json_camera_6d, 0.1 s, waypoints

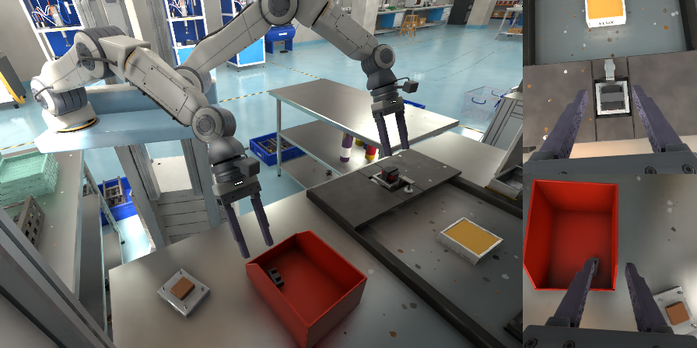R -9 138 502, 32 94 8, -85 32 -42, 42. L 378 -71 723, 28 95 13, -87 31 -38, 60. Camera 521, -5 -82 -57
{"right": {"position": [-0.009, 0.138, 0.502], "rotation": [0.419, -0.064, -0.906, -0.849, 0.325, -0.416], "gripper": 0.042}, "left": {"position": [0.378, -0.071, 0.723], "rotation": [0.401, 0.012, -0.916, -0.873, 0.309, -0.378], "gripper": 0.060}}

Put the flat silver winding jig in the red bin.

{"right": {"position": [-0.059, 0.145, 0.502], "rotation": [0.479, -0.133, -0.868, -0.778, 0.393, -0.490], "gripper": 0.048}, "left": {"position": [0.377, -0.071, 0.723], "rotation": [0.393, -0.001, -0.920, -0.876, 0.305, -0.374], "gripper": 0.060}}
